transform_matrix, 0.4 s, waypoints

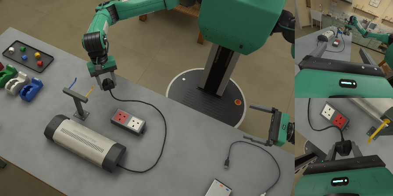R 614 -366 140, 17 32 -93, 73 -68 -10, 49. L 574 210 261, 14 -99 -7, -98 -15 13, 110. Camera 1177 79 1141, -49 -22 -84, -46 89 4
right matrix: 0.663 0.729 0.171 0.614 0.664 -0.678 0.316 -0.366 0.346 -0.096 -0.933 0.140; gripper: 0.049
left matrix: 0.137 -0.980 0.144 0.574 -0.051 -0.152 -0.987 0.210 0.989 0.128 -0.071 0.261; gripper: 0.110

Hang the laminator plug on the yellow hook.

right matrix: 0.685 0.706 0.181 0.635 0.641 -0.702 0.311 -0.406 0.347 -0.097 -0.933 0.146; gripper: 0.039
left matrix: 0.136 -0.980 0.144 0.574 -0.051 -0.152 -0.987 0.210 0.989 0.127 -0.070 0.261
